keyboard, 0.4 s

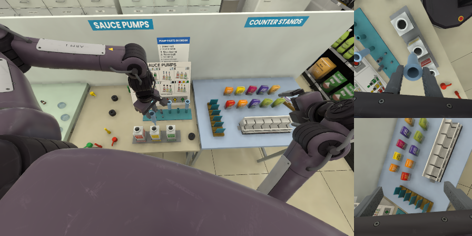R 411 389 261, 20 77 61, 44 49 -75, 110. L -123 522 328, 0 100 0, -55 0 -83, 33. Base. Camera 1581, 0 87 50, 100 0 0

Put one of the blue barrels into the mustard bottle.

R> w1 L> a9 f4 s12 x5
